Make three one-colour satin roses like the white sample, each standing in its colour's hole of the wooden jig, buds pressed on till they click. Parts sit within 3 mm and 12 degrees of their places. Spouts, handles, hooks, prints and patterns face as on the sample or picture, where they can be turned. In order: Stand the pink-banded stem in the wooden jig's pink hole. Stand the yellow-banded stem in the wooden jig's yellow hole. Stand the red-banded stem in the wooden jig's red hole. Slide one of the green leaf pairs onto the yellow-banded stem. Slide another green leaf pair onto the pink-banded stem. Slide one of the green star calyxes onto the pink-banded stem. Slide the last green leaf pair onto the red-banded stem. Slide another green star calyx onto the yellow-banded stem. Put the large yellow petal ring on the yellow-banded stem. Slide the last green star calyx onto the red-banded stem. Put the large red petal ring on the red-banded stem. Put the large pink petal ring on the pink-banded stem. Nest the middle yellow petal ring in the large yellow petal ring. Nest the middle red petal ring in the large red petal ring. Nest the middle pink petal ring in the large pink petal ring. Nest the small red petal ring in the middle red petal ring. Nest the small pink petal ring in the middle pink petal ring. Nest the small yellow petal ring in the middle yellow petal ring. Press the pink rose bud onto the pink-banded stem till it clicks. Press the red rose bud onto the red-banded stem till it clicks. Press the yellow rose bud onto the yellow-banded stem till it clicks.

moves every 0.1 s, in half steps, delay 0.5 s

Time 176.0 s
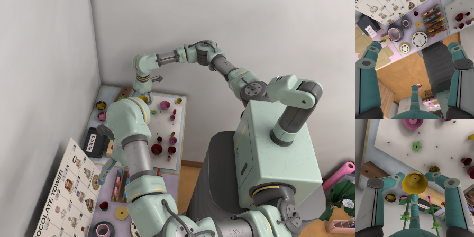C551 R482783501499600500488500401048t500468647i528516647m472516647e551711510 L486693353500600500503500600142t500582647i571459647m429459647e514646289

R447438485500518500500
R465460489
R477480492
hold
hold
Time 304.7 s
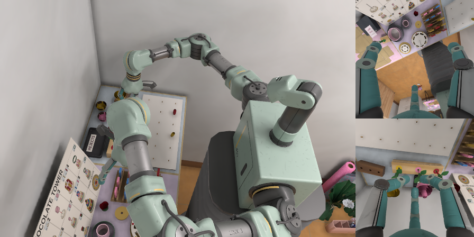C551 R477768481493600494453491412026t500479646i518510647m482511646e547703510 L486693353500600500503500600142t500582647i571459647m429459647e514646289

R610546558505500496500
R609548557505500496500
R605552555504500495500
R597560551
R581566542502500496500
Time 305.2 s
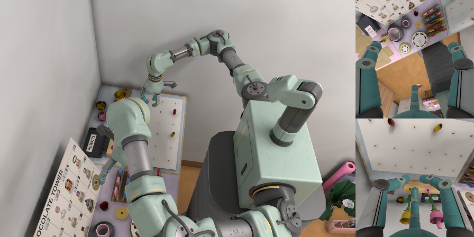C551 R501779494496600497453495412026t500479646i518510647m482511646e568702517 L486693353500600500503500600142t500582647i571459647m429459647e514646289

R562572531
R539564519
R520550507502500499500
R507530502
R502514499
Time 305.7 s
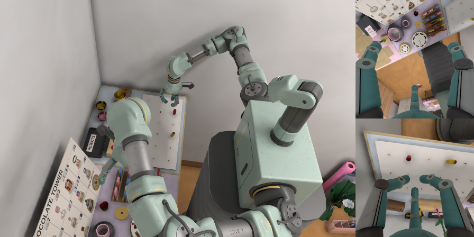C551 R521791505499600499453498412026t500479646i518510647m482511646e582698520 L486693353500600500503500600142t500582647i571459647m429459647e514646289

hold
hold
R503498498
hold
hold
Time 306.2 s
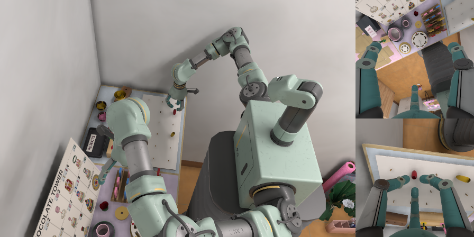C551 R528803509500600500453500412026t500479646i518510647m482511646e583700520 L486693353500600500503500600142t500582647i571459647m429459647e514646289

hold
hold
R500496497
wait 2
R500500497
R499506498
R499518498
R499526498
R500528497
R502524499t500502500i498499500m502498500
